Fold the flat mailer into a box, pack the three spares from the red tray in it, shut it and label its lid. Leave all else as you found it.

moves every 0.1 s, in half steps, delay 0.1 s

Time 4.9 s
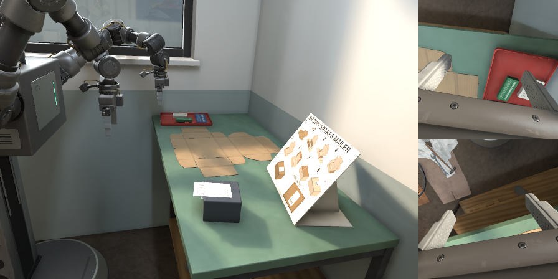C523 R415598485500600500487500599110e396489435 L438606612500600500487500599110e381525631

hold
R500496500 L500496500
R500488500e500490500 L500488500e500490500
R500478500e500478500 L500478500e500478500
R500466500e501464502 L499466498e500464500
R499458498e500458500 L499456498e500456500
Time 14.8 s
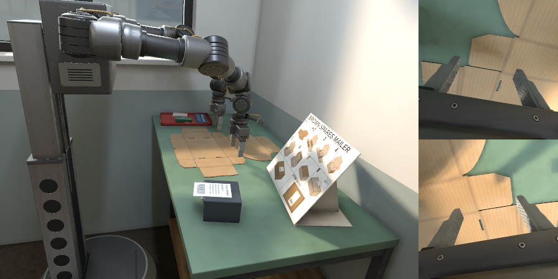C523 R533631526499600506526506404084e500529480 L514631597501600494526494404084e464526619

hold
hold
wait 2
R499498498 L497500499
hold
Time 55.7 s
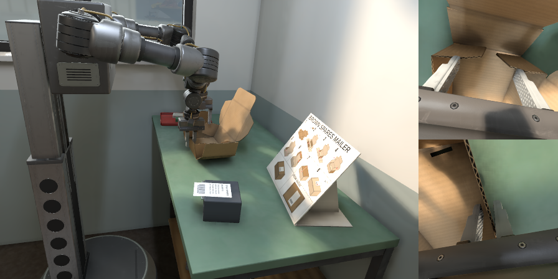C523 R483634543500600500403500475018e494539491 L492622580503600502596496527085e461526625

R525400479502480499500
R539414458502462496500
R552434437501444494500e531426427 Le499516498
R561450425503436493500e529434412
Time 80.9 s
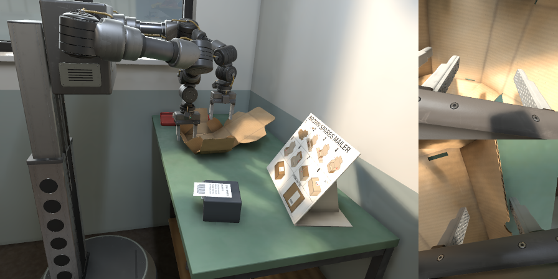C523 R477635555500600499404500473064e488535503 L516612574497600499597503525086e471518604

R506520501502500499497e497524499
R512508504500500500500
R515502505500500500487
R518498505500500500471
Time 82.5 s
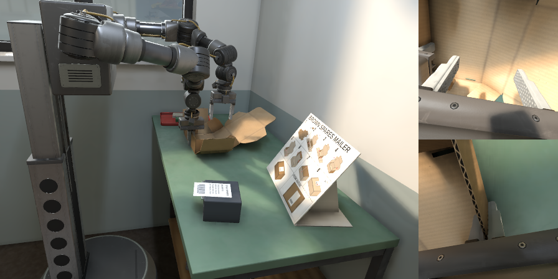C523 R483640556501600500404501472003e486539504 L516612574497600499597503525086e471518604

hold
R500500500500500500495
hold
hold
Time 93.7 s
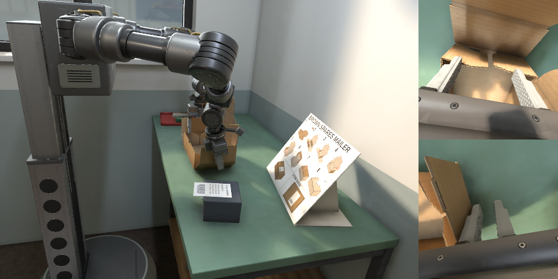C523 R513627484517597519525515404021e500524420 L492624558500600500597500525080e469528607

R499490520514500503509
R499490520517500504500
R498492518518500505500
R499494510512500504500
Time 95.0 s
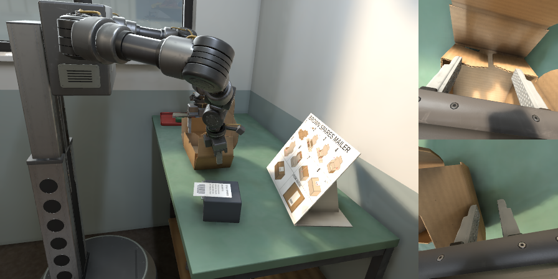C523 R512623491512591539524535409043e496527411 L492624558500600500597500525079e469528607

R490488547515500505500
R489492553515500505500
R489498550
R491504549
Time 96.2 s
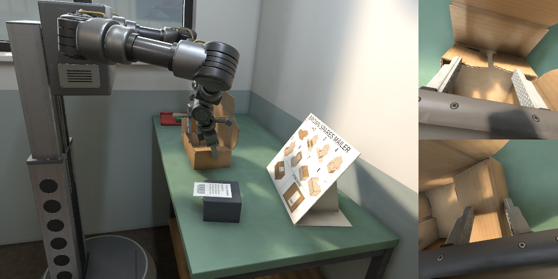C523 R508625509527591533525526407048e503530433 L492624557500600500597500525080e469528607

R516524502471502478500
R516526502474502479500
R513530501484502479500
R513530501495500482497
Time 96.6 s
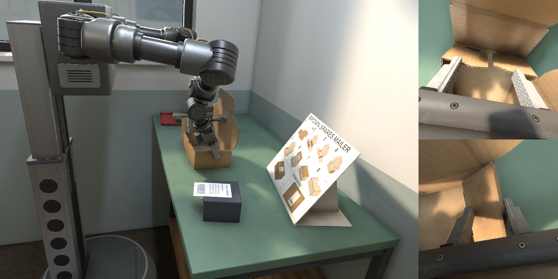C523 R511629509542590515526504403048e505531452 L492624557500600500597500525080e469528607

R513530498502500484496
R512526497504500488500
R508516495502500492500
R508508490
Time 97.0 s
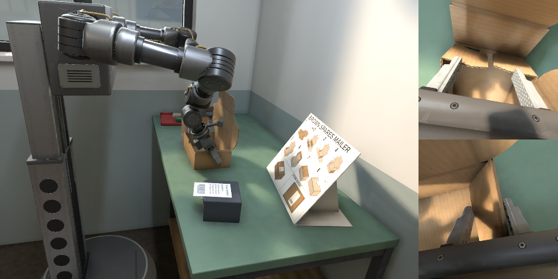C523 R513634510552584514526500403047e504536456 L492624557500600500597500525080e469528607

R507506486501500497491e502496489
R508504483500500500482
R508504483
R508502487501496497490
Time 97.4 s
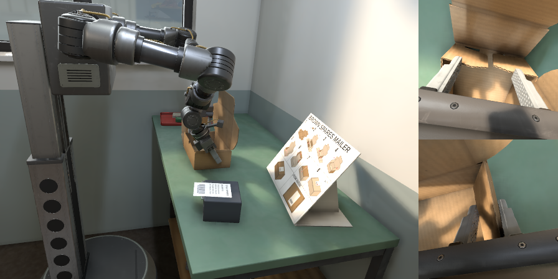C523 R513634508552585513524500403027e504535455 L492624557500600499597500525079e469528607

R508502487
R508500490
R508500490501500497490
R506500491501500497490
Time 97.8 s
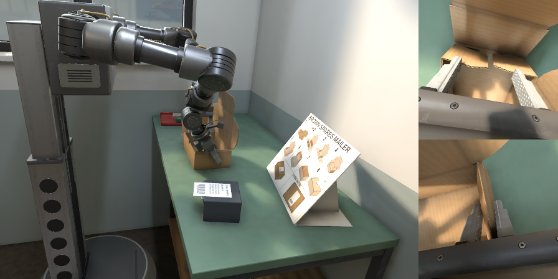C523 R513634507552584514526500403020e504535454 L492624557500600499597500525080e469528607

R505502497501500497493
R505502497499500498493
R504500499499500498494
R504500499500500500495
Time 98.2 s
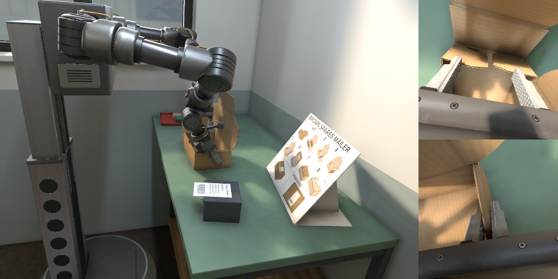C523 R514634506553584514526501403010e504535453 L492624557500600500597500525080e469528607

R504502499500500500495
R504502499500500500495
R504500502
hold
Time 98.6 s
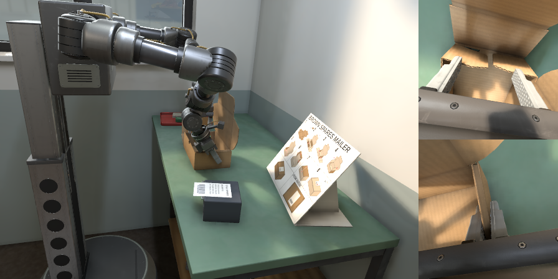C523 R514634506552584514526500403009e504535452 L492624557500600500597500525080e469528607

R504500502
hold
hold
hold
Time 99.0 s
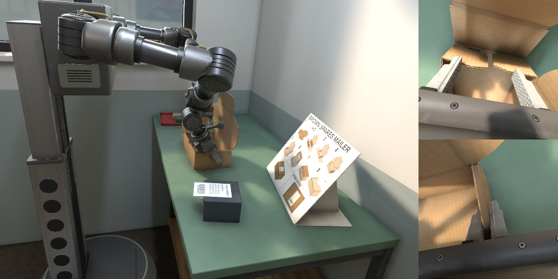C523 R514634506553584514526500403008e504535453 L492624557500600500597500526080e469528607

hold
R503508501 L501502502
R503516501e494522487 L501484502
R503522501e494532483 L503456501
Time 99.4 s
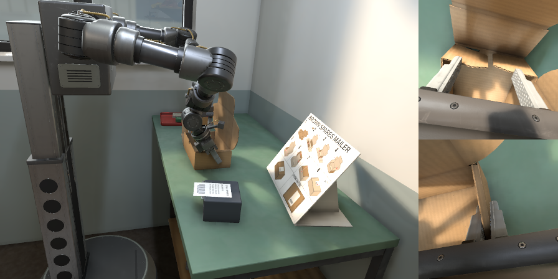C523 R514634506553584514526500403008e504536452 L492624557499600500597501526080e469527607

R502530499e491538482 L501432502500502500460
R502536499 L493432512501516497460
R503542501 L487444528499534496460e487440535
R503542501500500500509 L479462549500558493460e477444553
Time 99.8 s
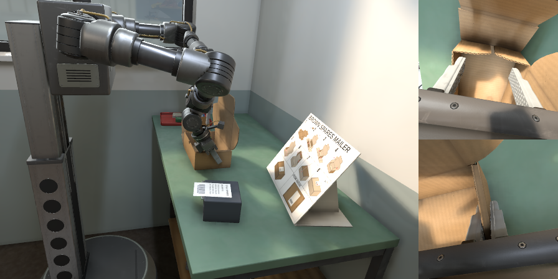C523 R514634506553584514526500403009e503538450 L490612558501600500598499522062e469520609

L478476565502574492473
R503536501 L486492578503580491500
R502528499 L497498588505582490500
L505504592507584488500
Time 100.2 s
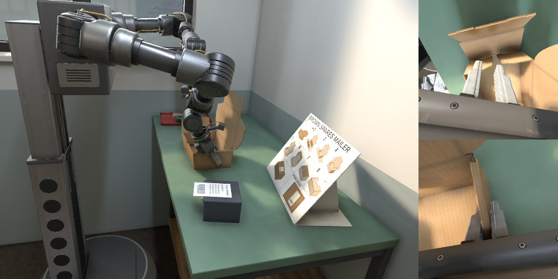C523 R514636506551585514526500403010e503539450 L485606570507600499597493476020e463511622

R506520501 L506508589508584487500e448490574
L501522578510584486500
L498536563513582487500
L496552548513576487500
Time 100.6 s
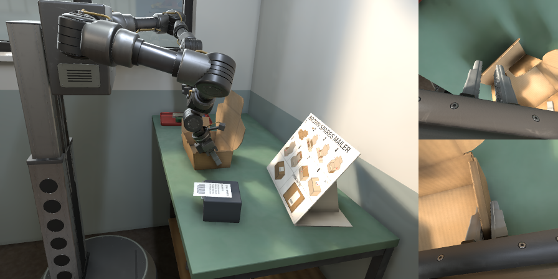C523 R514636506550585514526500403009e503539450 L485609589517599498561488422020e451511640

L493558533512568490500
L495542518509544492500
hold
hold
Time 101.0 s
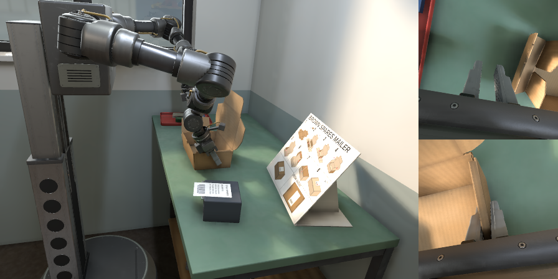C523 R514636506550585513526500403009e503539450 L483617595522598498527491404020e447517644

hold
hold
hold
hold
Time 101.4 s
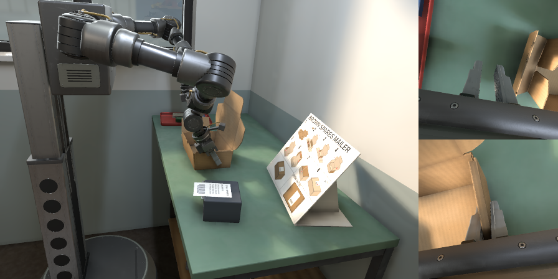C523 R514636506550585514526500403009e503539450 L483618594523597498526492404020e447517644

L506504501
hold
hold
hold
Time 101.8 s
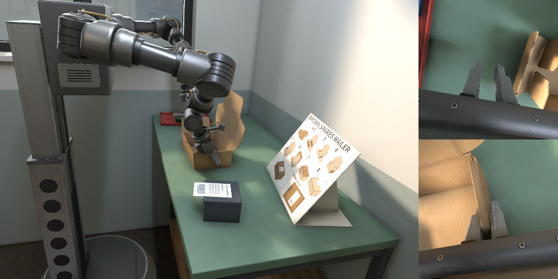C523 R514636506550586514526500403009e503539450 L483618595523597498526492404020e447517644

L506520484
L509538470e525524469
L513546458e535530458
L515542457
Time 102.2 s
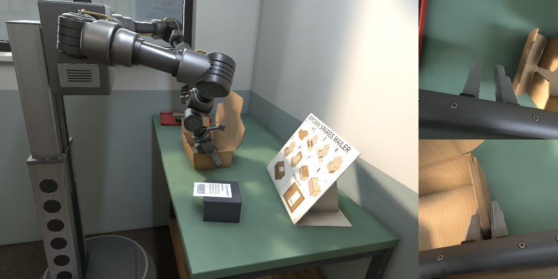C523 R514636506550586513526500403009e503539450 L484621592523597498526492404020e450520641

L514534460498500501500
L514520462496500501500
L515508464492500498500
L511502466492500498500
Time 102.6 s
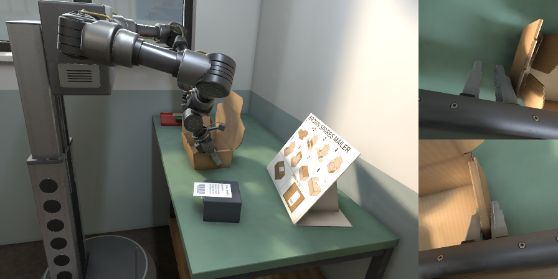C523 R514636506550585513526500403009e503539450 L486628583523597496526490404020e455526634

L511498474491500497500
L510496479491500497504
L509492485489500498500
L506490484486500497510
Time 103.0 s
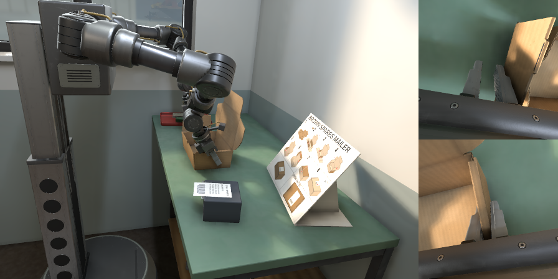C523 R514636506550585513526500403009e503539450 L488627578525596491526484405020e455527634

L506490484483500496500
L507492486481500496508
L509490485481500496500
L510488482481500496510
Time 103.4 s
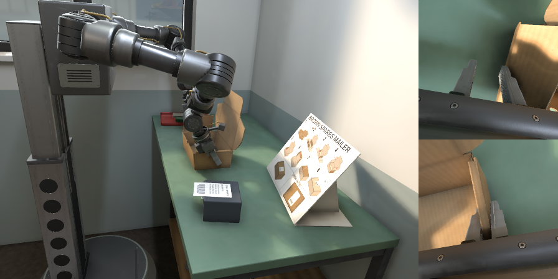C523 R514636506550585514526500403009e503539450 L488625575527594480525473407038e451528639

L513484472482500495500
L514484462482500495500
L516488454483500496500e504504495
L517492449486500497500e512508485
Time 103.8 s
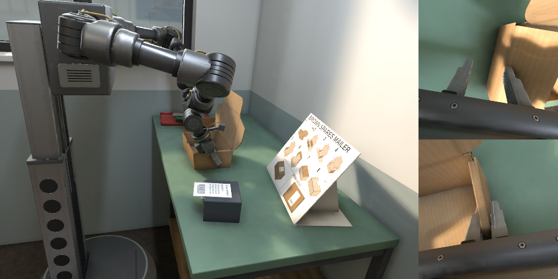C523 R514636506550585513526500403009e503539450 L490622570530590469524461411048e448530642

L518498448492500498500e521508477
L518504450
R504518499503500493500 L517512456501498497500
L517516463507496496500
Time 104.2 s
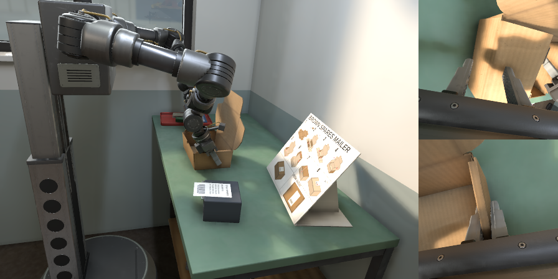C523 R514636506550585513526500403009e503539450 L493621560532587463523455414048e452531638

L515522479519494492500
L515522490531494492500
L515520497535494492500
L516518502536494493500
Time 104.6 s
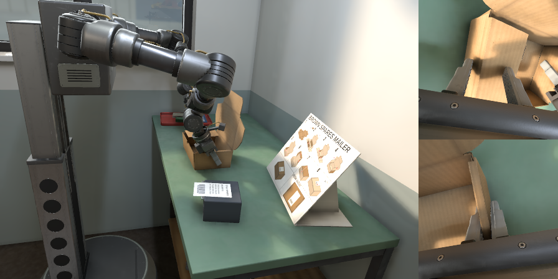C523 R514636506550586514526500403009e503539450 L495624555537589474524464410048e459532628

L515520505537496495500
L515520505540496495500
L515524505537498495500
L515526505533498493500
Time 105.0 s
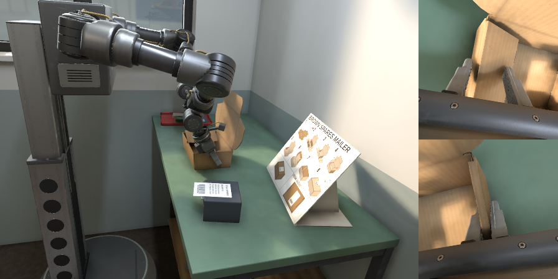C523 R514636506550586514525500403009e503539450 L497627555542591501526489404048e469531605

L513530506523498492500e515516428
L512530504514500489497
L512528507506500487496
L509526506503500486500
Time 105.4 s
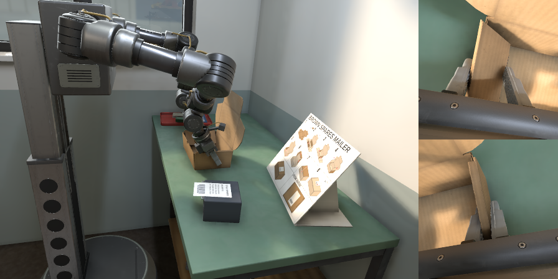C523 R514636506550586514525501403009e503539450 L499632556547587513527500404047e471534596

L505516508
L502508511502500496490
L500506514
L501506516502502499490
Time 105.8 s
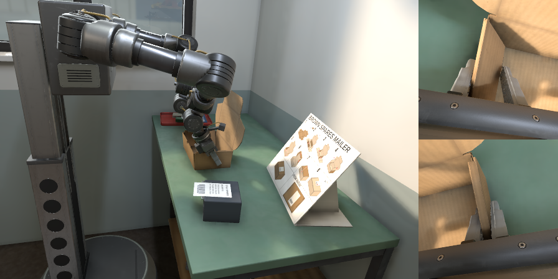C523 R514636506550586514525501403010e503539450 L500634557552584515527500404037e471536595

L499504517
L500504514501502497490
R506518501 L501502516502502496490
L502502513
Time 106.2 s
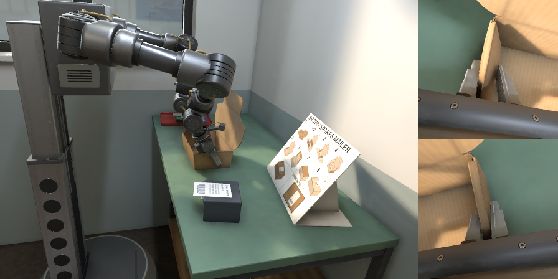C523 R514636506550586514526501403010e503539450 L499634559551585515527500404023e471536597

L503502512502500499490
L503502512502500499490
L504502507501502497492
R506518498 L503502505502502499493
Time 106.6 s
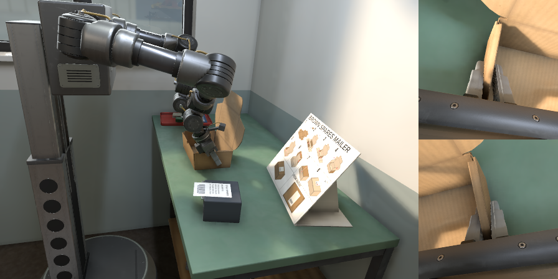C523 R514636506550586514526501403010e503539450 L499634560552584514527500404014e471536598

L506502501502500499495
L506502501502500499495
hold
hold
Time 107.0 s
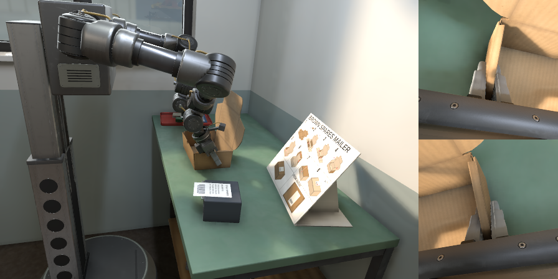C523 R514636506550586514526501403010e503539450 L499634560552584515527500404009e470536599

hold
L504502499500500500500
hold
hold
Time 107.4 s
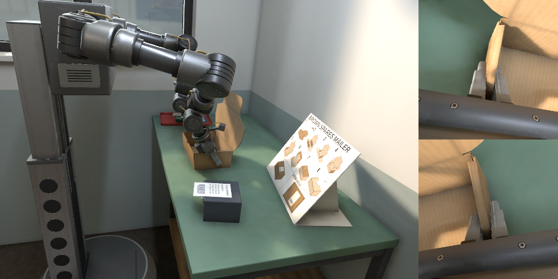C523 R514636506550586514525501403010e503539450 L499634560552584515526500404008e470536598

hold
L503510501
R506516501502498492500 L503520501
R506518501 L503528501
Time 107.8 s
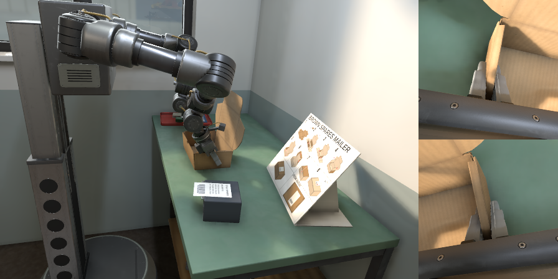C523 R514636506550586514525500403010e503539450 L499634560552584515526500404008e470536599

R506520501 L503534501
R506524501 L503542501
R506530501 L503546501501500502509e491540501
R506532501 L503548501e488546508
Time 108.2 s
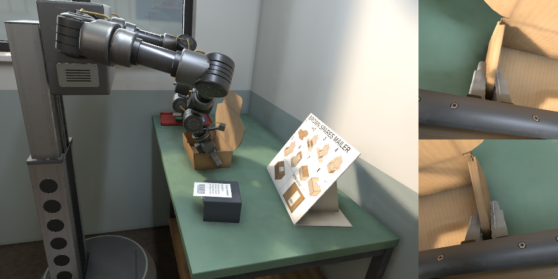C523 R514636506550586513526500403010e503539450 L499634560553584515527500404009e470537599

R506534501 L504546502500500500500e487544506
Le492536498
hold
R508532502
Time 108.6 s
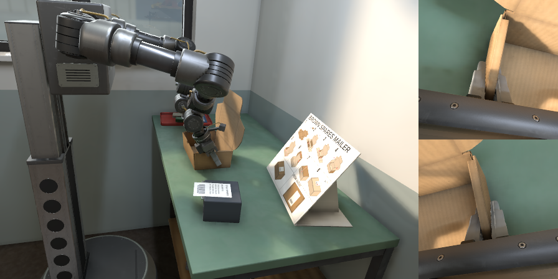C523 R513637506549586513525500403010e503539450 L498637560548587514527500404010e469540601

hold
hold
hold
R508516502504498488506 L511516502503500486506
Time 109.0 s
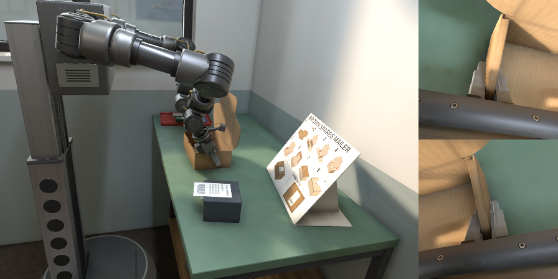C523 R513637506548587513525500403010e503539450 L498637560547587514527500404010e469540602

R508502502504498488524 L511502502503500486524
R508496502 L511496502
R508494502504498488497 L511494502506500487497
R503502501502500492489 L504500502503500491490
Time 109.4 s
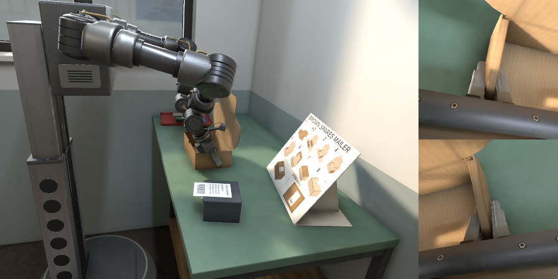C523 R514636506549586514526501403019e503539449 L499636560549586513527500404018e469540602

R500508500500500493505 L501508502
R500506500 L501506502501500494507
R497498499 L497498499501500497500
R482474495499500503500 L482472495501500502500
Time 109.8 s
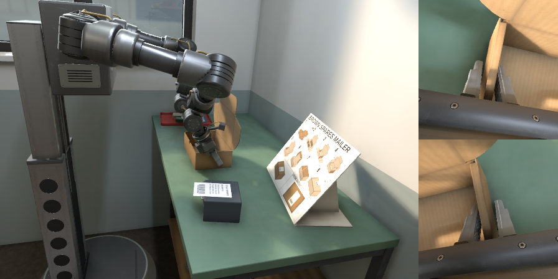C523 R514635506552584514526500403029e503539450 L499635560551585514527500404026e469540601

R463446491498500508500 L465444490500500507500e512458490
R450422485498500511500 L449418483498500511500e521414474
R446416480497502514526 L441410483498502516516e522380460
R459428474505518518500 L442414485510516522500e518372448
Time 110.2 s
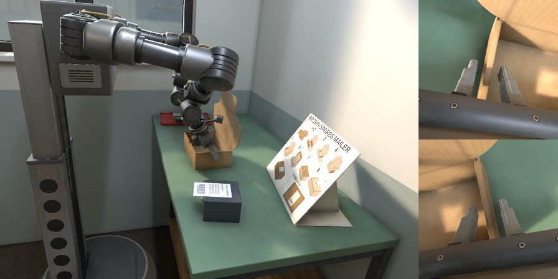C523 R509626505548587514526501403034e504532450 L494626558548587513527500404034e471531599

R477448465512536523500 L446420487523532528500e508374435
R494468461520554527500 L452426488535548535500e500390438
R502480458524564530500 L455430486538556540500e492394436
R507484460527570530500 L455430486537562543500e485398440
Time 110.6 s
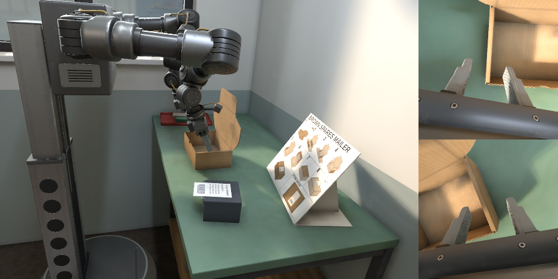C523 R503615499537592512504511401060e505522444 L483609556535592517507515401050e473507588

R509488459524572530500 L454430487534566545500e481408448
R509488459520572530500 L452430488532566549500
R510488460518572531500 L454428487528566551500
R512488459515572531500 L456430488522564552500
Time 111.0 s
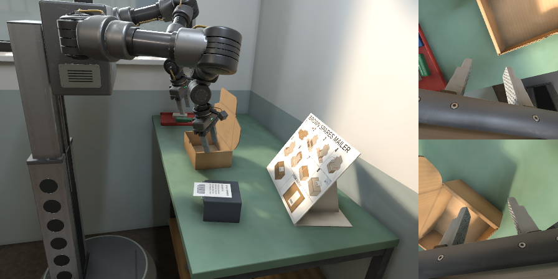C523 R505611489521597512448522418060e502520425 L473593553514594530452533419050e469486576

R512488456512574530500e483490444 L457430485519564555500
R510486457510574530500e485488455 L458432487516560554500
R509486459507574529500e483490459 L461436487511554550500e486472478
R510486457504574531500 L474460493505534533500e484472482
